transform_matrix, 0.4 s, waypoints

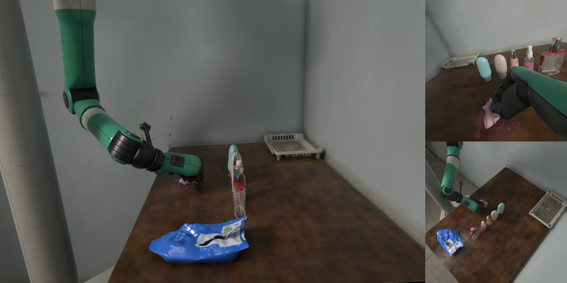R 272 -191 22, 57 37 -73, 55 -84 0, 0, tips 21 47 152, 25 66 154, 9 56 79. Camera -293 -857 385, 68 69 -27, 70 -71 -5
matrix: 0.612 0.549 0.569 0.272 0.403 -0.836 0.373 -0.191 0.681 0.002 -0.733 0.022; gripper: 0.000; thumb: 0.021 0.047 0.152; index: 0.025 0.066 0.154; middle: 0.009 0.056 0.079

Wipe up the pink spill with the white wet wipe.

matrix: 0.610 0.549 0.571 0.273 0.403 -0.836 0.372 -0.169 0.682 0.004 -0.732 0.021; thumb: 0.023 0.054 0.150; index: 0.026 0.060 0.152
